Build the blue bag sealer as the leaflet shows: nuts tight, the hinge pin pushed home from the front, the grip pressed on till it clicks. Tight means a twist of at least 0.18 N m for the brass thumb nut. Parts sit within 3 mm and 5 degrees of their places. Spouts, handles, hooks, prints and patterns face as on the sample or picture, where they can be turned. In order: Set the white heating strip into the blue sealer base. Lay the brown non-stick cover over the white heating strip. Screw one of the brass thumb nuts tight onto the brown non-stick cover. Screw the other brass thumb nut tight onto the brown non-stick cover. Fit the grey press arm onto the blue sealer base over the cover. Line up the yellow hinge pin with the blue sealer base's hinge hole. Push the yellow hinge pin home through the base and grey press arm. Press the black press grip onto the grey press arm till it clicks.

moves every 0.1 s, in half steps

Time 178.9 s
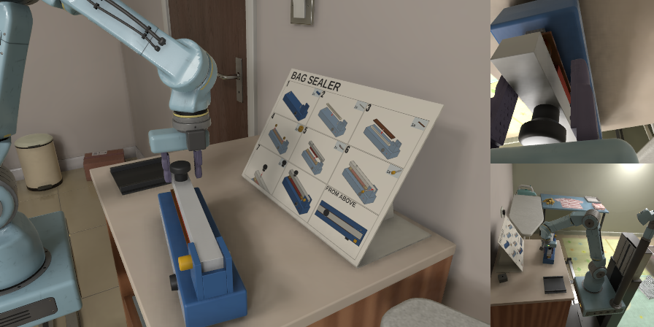C524 R472579413500600500595500530046e401489420

R490480495
R490462497
R494446500
R490436499
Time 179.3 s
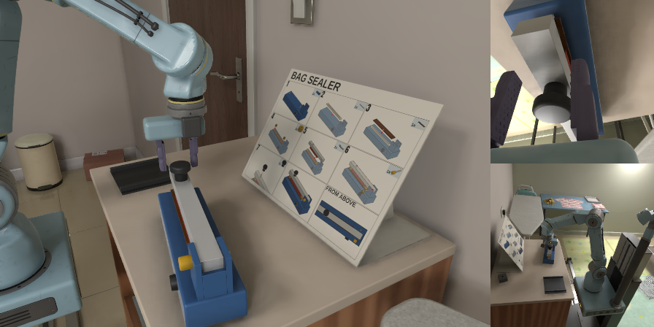C524 R470571413500600500595500530046e396487418

R482430497
R472428496
R466432496
R470444498
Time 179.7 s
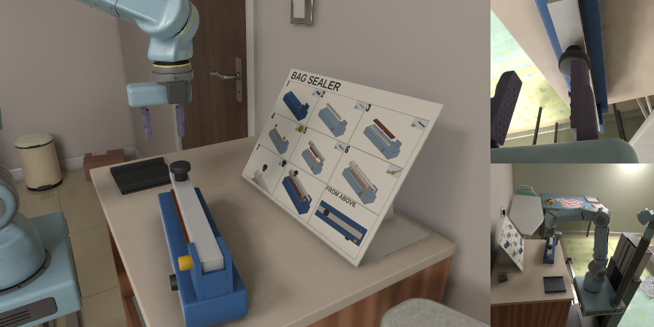C524 R465556412500600500595500530046e386484412

R480460499
R492480499
hold
hold
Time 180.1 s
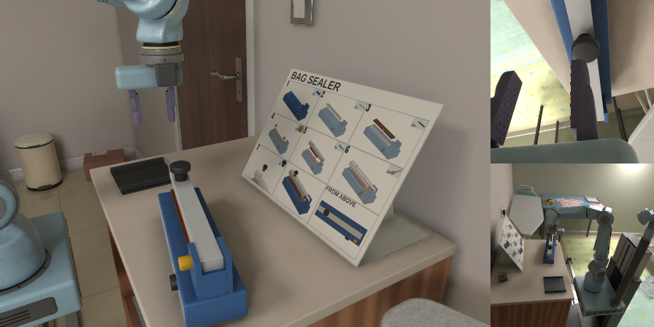C524 R462550412500600500595500530046e382484409

hold
R498500498
hold
hold
hold
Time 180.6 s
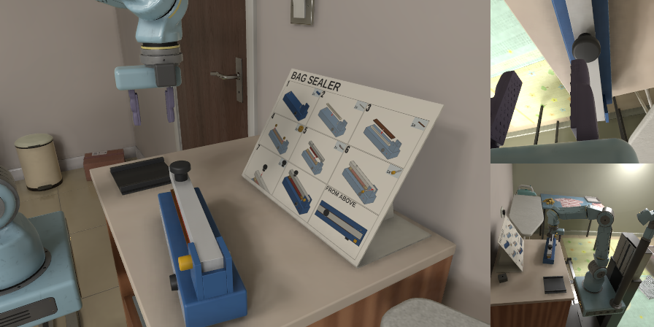C524 R462550411500600500595500530046e382484409

hold
hold
hold
hold
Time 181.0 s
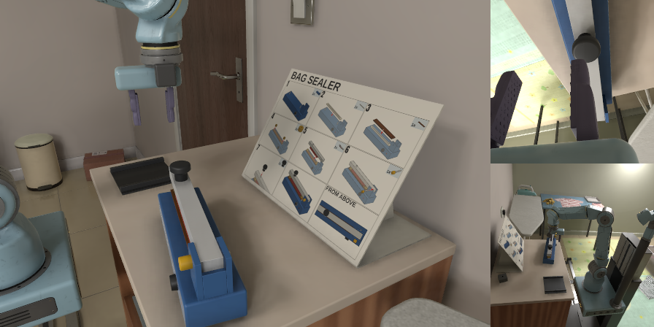C524 R462550411500600500595500530046e382484409

hold
hold
hold
hold
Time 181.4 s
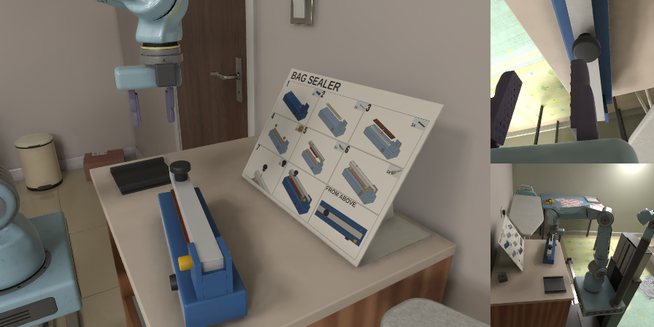C524 R462550411500600500595500530046e382484409

done
